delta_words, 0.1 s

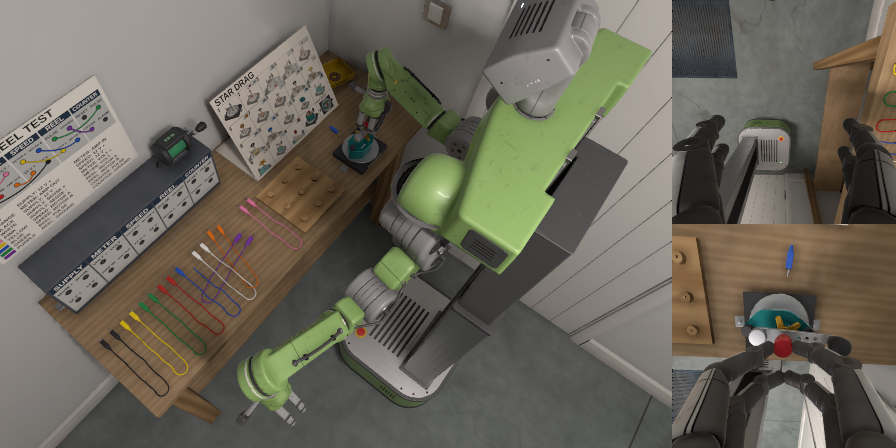R 161 1169 966, -1 100 0, 55 0 83, 16, tips 18 -17 146, 18 16 146, -18 6 143, -18 -6 143. L -94 1157 166, 0 100 1, -79 -1 62, 126, tips 18 74 147, 18 -74 147, -18 -74 147, -18 74 147. Base. Camera 1309, 4 88 47, 100 -4 0

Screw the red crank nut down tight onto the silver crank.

R left 1 down 5 tipaway 0 close 15t500512496i500483493m500494497r500506498 L right 0 B500500500
